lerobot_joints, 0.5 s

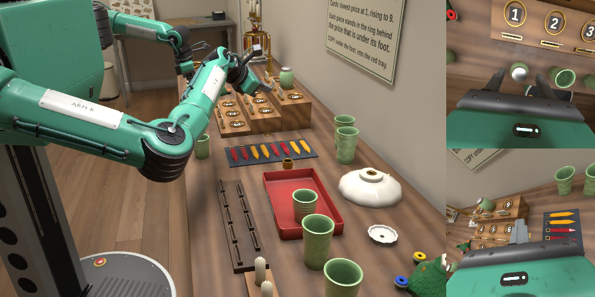R joints 64 -10 -78 84 23 -58 71, 565 341 949, 55 65 -53, 55 -76 -36, 0. L joints 92 124 -108 133 -108 70 -148, 260 562 864, 17 6 -98, 34 -94 0, 69. Torso joints 597. Base. Camera 697 -755 1313, -22 86 -46, 97 22 -6
{"right_j1.pos": 63.8, "right_j2.pos": -10.4, "right_j3.pos": -77.7, "right_j4.pos": 84.1, "right_j5.pos": 23.2, "right_j6.pos": -58.2, "right_j7.pos": 70.7, "right_grip.pos": 0, "left_j1.pos": 92.1, "left_j2.pos": 124.0, "left_j3.pos": -107.5, "left_j4.pos": 133.1, "left_j5.pos": -107.6, "left_j6.pos": 70.5, "left_j7.pos": -148.3, "left_grip.pos": 63, "t1.pos": 596.6, "forward.pos": 0.0, "left.pos": 0.0, "turn_left.pos": 0.0}

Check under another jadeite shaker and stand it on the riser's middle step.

{"right_j1.pos": 63.7, "right_j2.pos": -10.4, "right_j3.pos": -77.7, "right_j4.pos": 83.9, "right_j5.pos": 23.2, "right_j6.pos": -58.1, "right_j7.pos": 70.7, "right_grip.pos": 0, "left_j1.pos": 92.6, "left_j2.pos": 122.3, "left_j3.pos": -114.8, "left_j4.pos": 131.2, "left_j5.pos": -112.6, "left_j6.pos": 65.3, "left_j7.pos": -146.5, "left_grip.pos": 63, "t1.pos": 596.8, "forward.pos": 0.0, "left.pos": -0.1, "turn_left.pos": 0.0}
